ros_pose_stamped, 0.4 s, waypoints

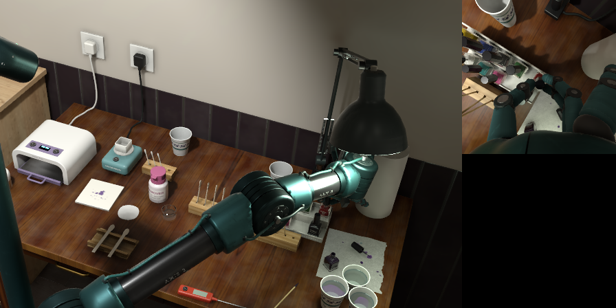R 789 273 104, 9 41 -91, 98 -21 0, 11, tips 0 -16 145, 35 102 129, 12 13 147, -12 13 147, -35 102 129. Camera -64 -776 1299, 35 69 -63, 91 -41 6
pose: {position: {x: 0.7885, y: 0.2729, z: 0.1038}, orientation: {x: -0.761, y: -0.612, z: -0.168, w: 0.135}}
gripper: {position: 0.0109}
thumb: {thumb_x: 0.0000, thumb_y: -0.0158, thumb_z: 0.1450}
index: {index_x: 0.0345, index_y: 0.1025, index_z: 0.1293}
middle: {middle_x: 0.0115, middle_y: 0.0133, middle_z: 0.1469}
ring: {ring_x: -0.0115, ring_y: 0.0133, ring_z: 0.1468}
little: {little_x: -0.0345, little_y: 0.1023, little_z: 0.1292}

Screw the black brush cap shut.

pose: {position: {x: 0.7882, y: 0.2744, z: 0.0981}, orientation: {x: -0.810, y: -0.545, z: -0.179, w: 0.121}}
gripper: {position: 0.0000}
thumb: {thumb_x: 0.0000, thumb_y: 0.0007, thumb_z: 0.1373}
index: {index_x: 0.0345, index_y: 0.0953, index_z: 0.1351}
middle: {middle_x: 0.0115, middle_y: 0.0011, middle_z: 0.1415}
ring: {ring_x: -0.0115, ring_y: 0.0019, ring_z: 0.1416}
little: {little_x: -0.0345, little_y: 0.0961, little_z: 0.1344}
